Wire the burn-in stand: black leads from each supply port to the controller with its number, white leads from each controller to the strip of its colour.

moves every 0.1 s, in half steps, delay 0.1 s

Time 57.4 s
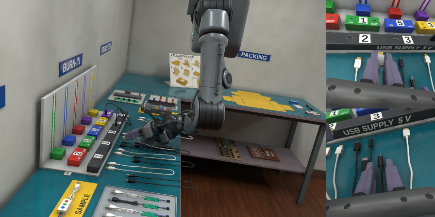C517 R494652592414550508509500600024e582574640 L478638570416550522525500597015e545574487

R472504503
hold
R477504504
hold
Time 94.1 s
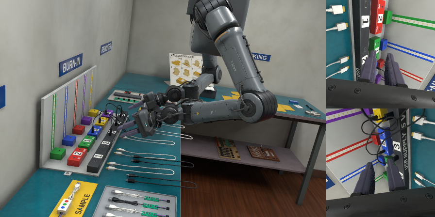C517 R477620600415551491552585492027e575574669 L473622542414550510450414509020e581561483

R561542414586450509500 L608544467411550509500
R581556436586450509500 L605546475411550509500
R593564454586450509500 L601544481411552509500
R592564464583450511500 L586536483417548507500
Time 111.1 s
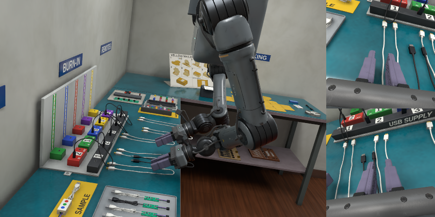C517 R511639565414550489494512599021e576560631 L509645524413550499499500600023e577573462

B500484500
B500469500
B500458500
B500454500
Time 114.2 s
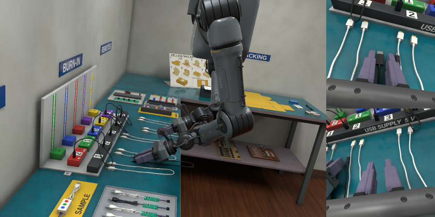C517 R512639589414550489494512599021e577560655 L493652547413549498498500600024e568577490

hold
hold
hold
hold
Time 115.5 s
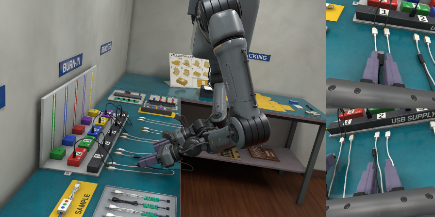C517 R510644560413550493493503600021e580572630 L498646526414550512513500599015e570572460

R499504486 L503500488500508500500
R500500496500500500500 L500500496
R500500502
hold
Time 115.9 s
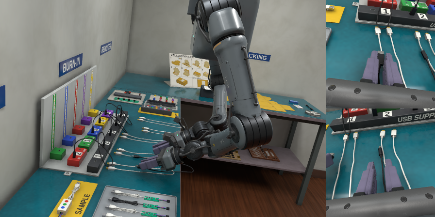C517 R509644557414550494493500600021e579573624 L499645523415550516519500598015e569570452

hold
hold
L498500500
L498502498
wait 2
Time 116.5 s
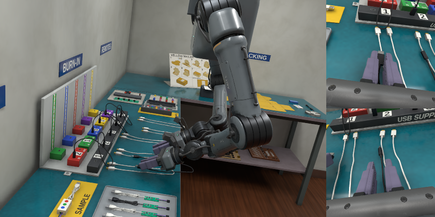C517 R509644557414550494493500600021e579573624 L499646523415550516518500598015e569570452

hold
R476502497
R450504495
R438506493500498500500
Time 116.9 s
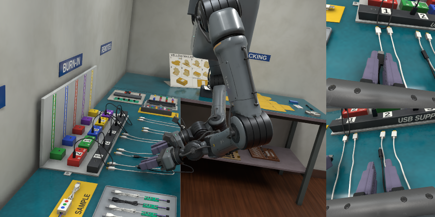C517 R506645557414550494493500600021e578574624 L499646523415550516518500598015e569570452

R442508494
R454516495500498500500
R464524494
R476522497
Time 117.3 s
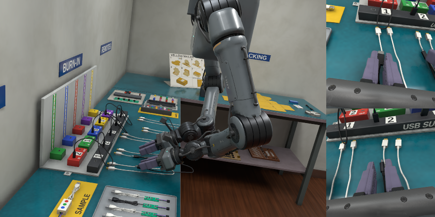C517 R494648556414550493491500600021e572576623 L499646523415550516518500598015e569570452

R488516499
R497508494
R501502486
R502500482
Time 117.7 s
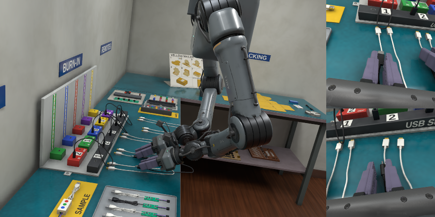C517 R492650555414550493491500600021e569578621 L499646523415550516518500598015e569570452

R504500482
R503500488
R501500492
hold
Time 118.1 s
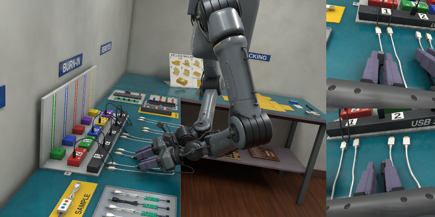C517 R492650552414550492491500600021e570578618 L499646523415550516518500598015e569570452

hold
hold
R500504502
R500508502
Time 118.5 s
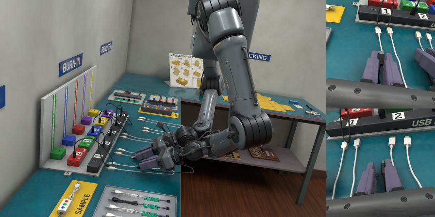C517 R492651551414550492491500600021e569578617 L499646523415550516518500598015e569570452

R498508502
R500506502
R500504500
hold
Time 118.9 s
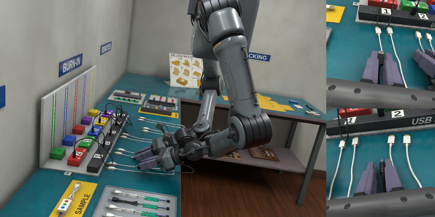C517 R492652552414550492491500600021e569578617 L499646523415550516518500598015e569570452

hold
R500502500500500500479
hold
hold
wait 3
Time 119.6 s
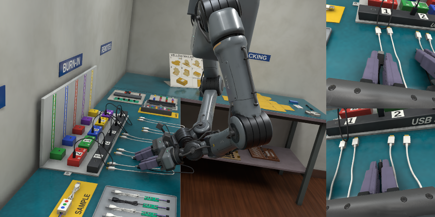C517 R492652552413549492491500600011e569578617 L499646523415550516518500598015e569570452

hold
hold
R500488500 L500490500
R500468500496502498500 L500476500504498498500
R500440500478512498500 L498460498523488496500
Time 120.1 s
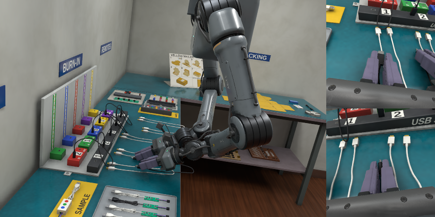C517 R492651552414550492491500600010e569578617 L499645523415550516518500598015e569569451

R500420500456526495500e521488526 L494448497543474491500
R498410502432540493500 L488446497564458483500
R490412501416550493500 L478448498581444476500
R472420503410552492500 L466456498585438473500
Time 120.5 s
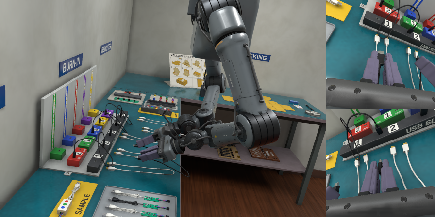C517 R492635552414551492511532594010e574576623 L497634522416552515498469595015e572566448

R449432503408554492500 L454466497584434471500e505504511
R427454504408554492500 L444478498582432470500
R415476503408554492500 L440486498581428472500
R411488505409554490500 L442492498579426474500
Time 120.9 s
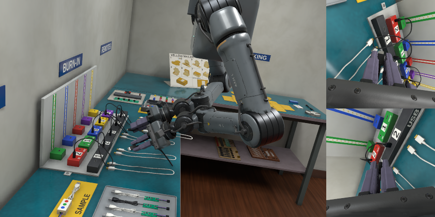C517 R481620552414550492543581540010e578575621 L488627522423562511448427544015e574566450

R411492507407552490500 L442494498575424474500
R411492507406552492500 L442496498573420474500
R409494506409552488500 L442498500573416476500
R411504505412544473500 L442506498571414477500
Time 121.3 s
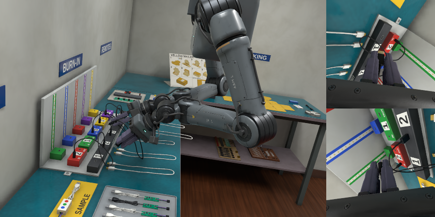C517 R461618554414550492548578460011e573577613 L474625521431572507431438463015e574571461

R415516503418534455500 L444514496567414479500
R427538504431526444500 L450526499561416478500
R445562504450518438500 L458536500550424479500
R470574503478500441500 L470542499532448483500
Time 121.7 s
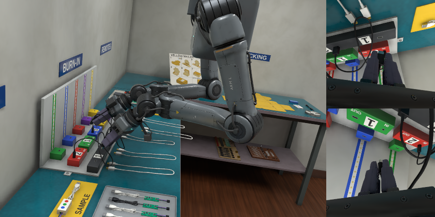C517 R442622555428566481544523413011e563580604 L462629521442581504470483406015e572576480

R486570501501482452500 L482542498515472488500
R496552500507482473500 L492532497
R498532500503492488500 L498520500500498498500
R502516500 L502510500
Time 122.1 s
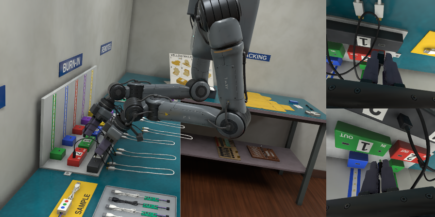C517 R437636556455585473552500415011e549582597 L457637521449586502495500400015e567577491

R500504500
L498500500
hold
hold
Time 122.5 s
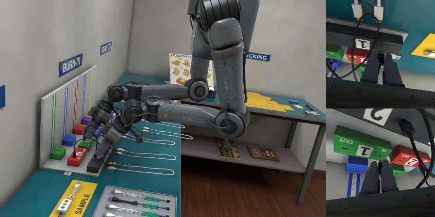C517 R438638556457586473553499415011e548581596 L457639521449586502495500400015e567577492

hold
R500506500 L500504502
R500514498 L502510502
R500514500 L502512502
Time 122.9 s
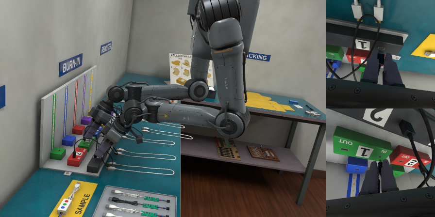C517 R438639555457586473553500415011e548581596 L457639521449586502495500400015e567577492

R500512500 L502512500
R502514500 L502514500502500498500
R504518502502498498500 L504516498
R508526503502498496500 L508524499500500496500
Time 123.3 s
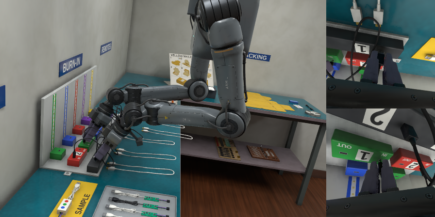C517 R438641555456586473553500415011e547581596 L458641521449586503495500400015e567577492

R510532505503500494500 L510532499499500494500
R512532505 L512530499
R512522505
R508514503502502496500 L508516501498500496500
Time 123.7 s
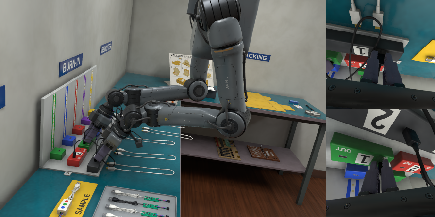C517 R438643555457586472554500416010e547581596 L458643521449586503495500400015e568577492

R504508500502502498500 L504508500
R500502500500500500500 L500502500500500498500
R498498500500500500500 L498498502500500500500
R498496500
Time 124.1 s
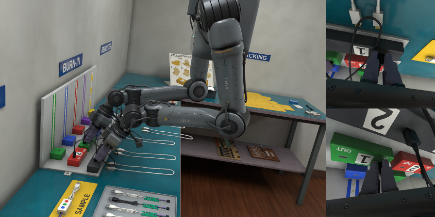C517 R438643555457586472554500416010e547582596 L457643521449586503495500400015e567577492

hold
hold
R498496500500500502513 L498498502500500502512
hold
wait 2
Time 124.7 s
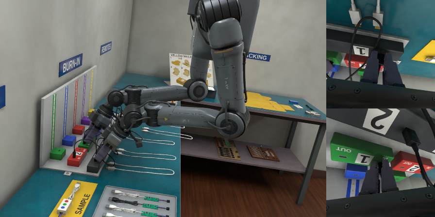C517 R438643555457586473553500415011e547582597 L457643521449586502496500400015e567577492

hold
L500500498
hold
hold
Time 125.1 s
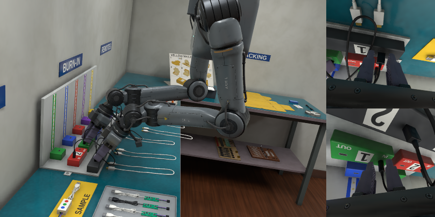C517 R437642555456586473553500415024e547582597 L457642521449586502496500400027e567577492

R502496500 L502496500
R506482503 L504486500
R510464505495512508500 L510472499498504502500
R515444510490532521500 L514456499495512506500
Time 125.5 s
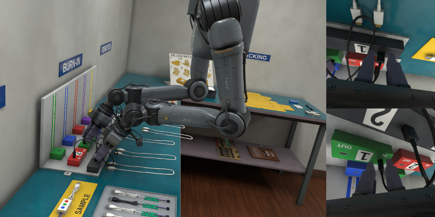C517 R438641556456586473553500415024e548582597 L458641521449586502495500400027e568577492

R521434510486546533500e580490506 L520446498483532510500
R525430511488552539500 L520444498464558516500
R533434512503544545500 L518444498450576519500
R544446517533526548500 L520446500442584520500
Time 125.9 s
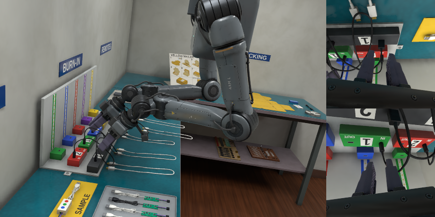C517 R442627558432571483525501403024e563580598 L461630521442582504471484406027e571576481

R560464520564500539500 L530454505437586522500e493488417
R571484518586472519500 L542470506435584523500
R575500518596456502500 L549494511431582525500
R573510516597448494500 L547518511429578525500
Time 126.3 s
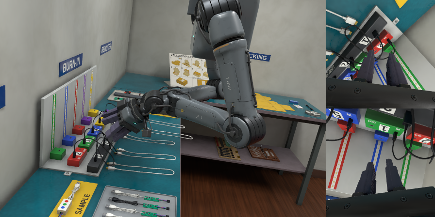C517 R455619561415551508520546414024e574577600 L468620522433574508430442458027e569573462

R571522514597444492500 L546534507427576526500
R569532509600442490500 L542542504427576526500
R564538507600444490500 L540546502425572528500
R558546506598444490500 L538546502422568530500
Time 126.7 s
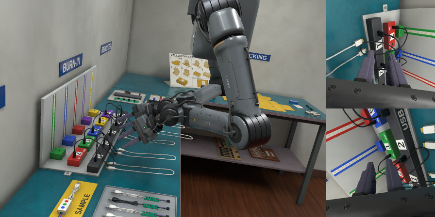C517 R471623564414550510548586482024e578575613 L479626523425565512443427538027e567570450

R554554504598444488500 L536544502420566530500
R550558503598444488500 L534542502418564530500
R544556501596444490500 L524534499429554527500
R542554500598444490500 L516524500448540521500
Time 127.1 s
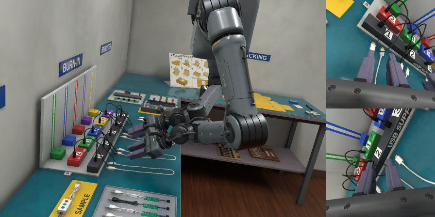C517 R483634565414550510544563564024e577575618 L487636523418554516493461592027e564569447

R534544502585450491500 L508512501468524513500
R522528498563462493500 L504504498487508505500
R510514501539478494500
R504506500516492498500 L500500502500500500500
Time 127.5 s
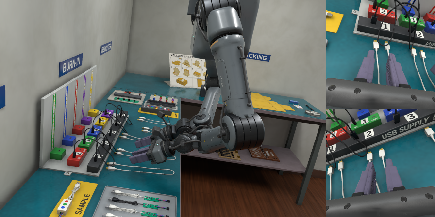C517 R491644565414550510515507599024e574576619 L489639523415550519515488598027e562570446

hold
L500500500
hold
R486500502
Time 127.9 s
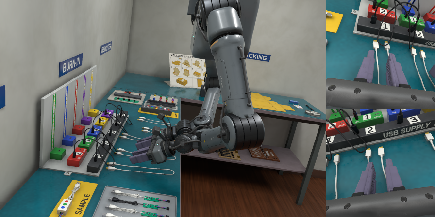C517 R491644565414550510512500599024e574577619 L489639523415550519515488598027e562570447

R459502504
R441506506
R439508508
R449518509
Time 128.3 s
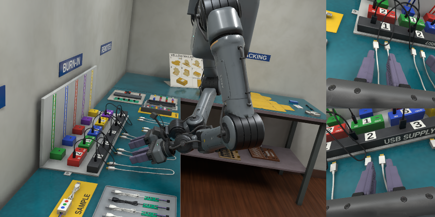C517 R482645566414550510512500599024e570578619 L489639523415550519515488598027e562570447

R461530506
R474532503
R488524501
R496514500
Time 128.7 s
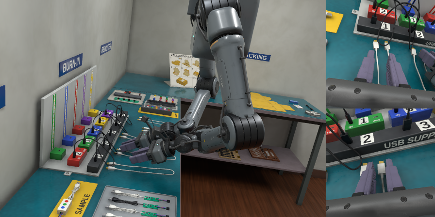C517 R474651567414550510512500599024e564580617 L489639523415550519515488598027e562570447

hold
hold
R500502500500498498477
hold
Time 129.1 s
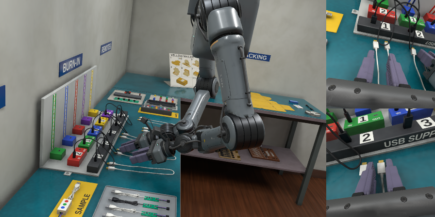C517 R474652567414550510512500599023e563580616 L489639523415550519515488598027e562570447

R500502500500500500500
hold
hold
hold
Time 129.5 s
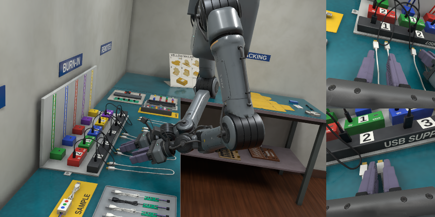C517 R474652567414550510511500599015e563580617 L489639523415550519515488598027e562570447

hold
hold
R502486504 L500502518498500500500
R507472513500498500500 L500506542494500501500
R519470548500492500500 L500514578492500501500
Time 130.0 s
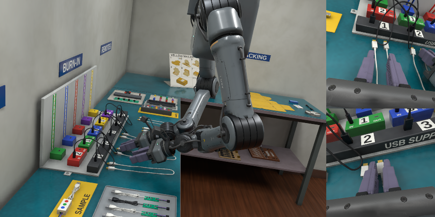C517 R474650567414550509511500599015e563580618 L489640526415550519515489598027e562570448

R528476581500484500500 L501520605492500501500
R530484594500480500500 L500518613492500501500
R525492583500480500500 L502514599492502501500
R516496554500482500500 L501512564492502501500
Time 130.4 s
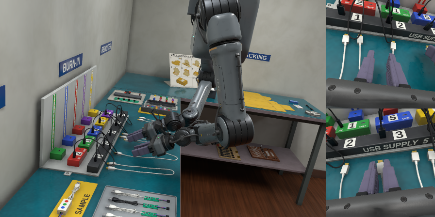C517 R480645585414550499499500600015e567573639 L490643548415550516515496599027e563577469

R511498531500486500500 L500508536492500501500
R504500515 L498504516
R502502504500498500500
L500500496
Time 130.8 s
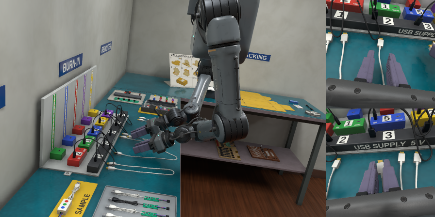C517 R483645591414550492491500600015e567567652 L490645556414550514516500599027e563579481

hold
hold
hold
L477510504
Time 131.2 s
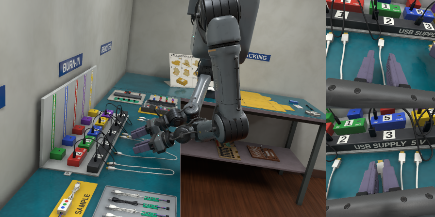C517 R483645591414550492491500600015e567567652 L490645555414550514516500599027e563579481

L455522507
L445524510
L449522509
L455518507
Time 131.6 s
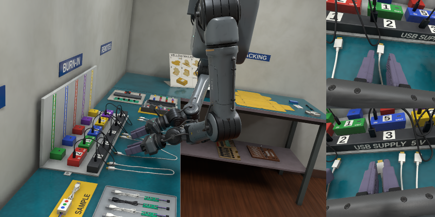C517 R482645591414550492491500600015e567567652 L480649557414550514516500599027e558580484

L463514506
L473510505
L486508502
hold
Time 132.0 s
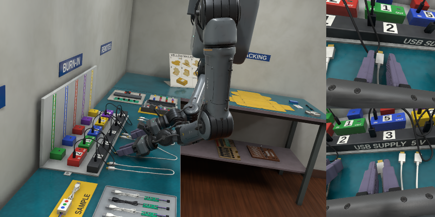C517 R482645591414550492491500600015e567567652 L473652558414550514516500599027e553581488

hold
L496502500500502500473
hold
hold
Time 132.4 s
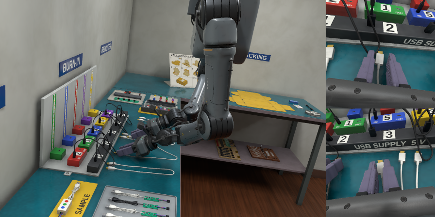C517 R483645591414550492491500600015e567567652 L473652558415550514516500599027e553581488

hold
hold
hold
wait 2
R500488500 L506496499
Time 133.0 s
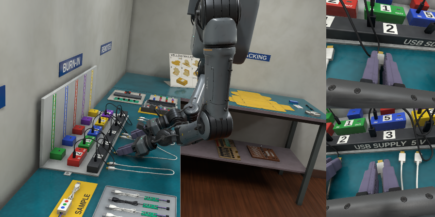C517 R483645591414550492491500600015e567567652 L473652558414550514516500599015e552581487

R502474500 L514486498
R504458500494502501500 L523468496
R506444501486508501500 L527454495
R504438500468520497500 L523446492502498500500
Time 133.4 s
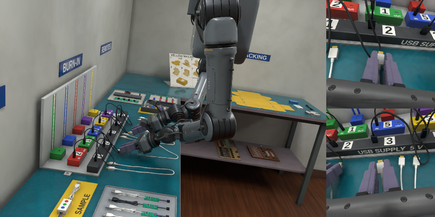C517 R483638591414550492492503600015e568565654 L476647558415550514517500599015e554581485

R498438500450530493500e510480521 L517444492506494499500
R484440502441538488500e502484518 L511442493527484495500
R469446505437542485500 L504442496551470493500e526494485
R455460503435546483500 L499444492571458491500e529492491
